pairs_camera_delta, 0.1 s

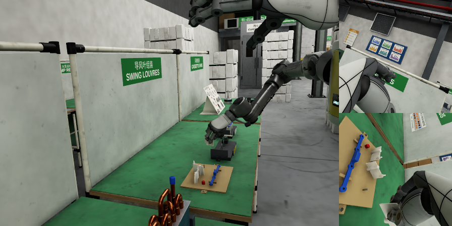R 213 140 1309, -33 73 60, -79 13 -60, 0, tips 17 42 134, 25 57 135, 6 55 135, -11 47 60. L 94 -143 408, -52 19 83, 84 27 47, 104, tips 9 10 133, 25 -112 135, 6 -113 135, -11 -113 131. Base. Camera 557, -5 -98 -21

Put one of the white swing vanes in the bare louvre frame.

R: position x=+32 y=-7 z=+37 rotation rx=-1.0 ry=-14.8 rz=-4.3 thumb thumb_x=-1 thumb_y=+10 thumb_z=-4 index index_x=-1 index_y=-4 index_z=-1 middle middle_x=+0 middle_y=-5 middle_z=-2 ring ring_x=+0 ring_y=-1 ring_z=+0 | L: position x=-1 y=+1 z=+0 | base forward=+0 left=+0 turn_left=+0.0
